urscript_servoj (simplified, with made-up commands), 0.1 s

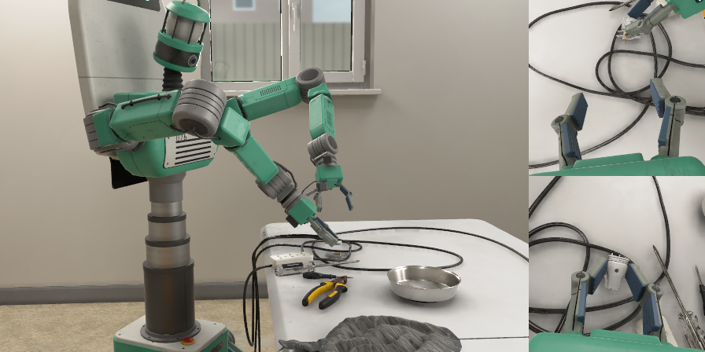R joints 103 20 51 109 -146 -55 105, 582 -93 787, 71 14 -69, 24 -97 6, 27. L joints 114 28 46 110 64 14 -133, 540 67 839, 37 -58 -73, -84 -54 0, 81. Torso joints 224. Base. Camera 1001 -1444 1168, -41 90 -15, 91 41 -1
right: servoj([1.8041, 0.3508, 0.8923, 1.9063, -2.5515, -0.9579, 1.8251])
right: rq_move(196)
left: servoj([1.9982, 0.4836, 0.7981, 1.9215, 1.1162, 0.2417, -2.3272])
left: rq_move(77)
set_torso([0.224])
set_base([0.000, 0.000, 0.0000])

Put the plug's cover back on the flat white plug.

right: servoj([1.7347, 0.3594, 0.9097, 1.8924, -2.6411, -0.9895, 1.9213])
right: rq_move(213)
set_base([0.000, 0.000, 0.0001])
